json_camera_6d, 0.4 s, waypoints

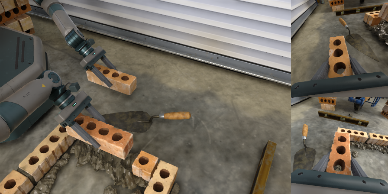R -153 140 844, 65 71 27, -43 64 -64, 69. L -152 -84 1146, 67 71 23, -45 63 -63, 69. Camera 830, 0 -71 -71
{"right": {"position": [-0.153, 0.140, 0.844], "rotation": [0.630, -0.298, -0.717, -0.430, 0.635, -0.642], "gripper": 0.069}, "left": {"position": [-0.152, -0.084, 1.146], "rotation": [0.595, -0.318, -0.738, -0.449, 0.630, -0.634], "gripper": 0.069}}

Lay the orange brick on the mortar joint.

{"right": {"position": [-0.155, 0.166, 0.872], "rotation": [0.621, -0.298, -0.725, -0.442, 0.631, -0.638], "gripper": 0.059}, "left": {"position": [-0.153, -0.065, 1.166], "rotation": [0.591, -0.320, -0.740, -0.447, 0.634, -0.631], "gripper": 0.059}}
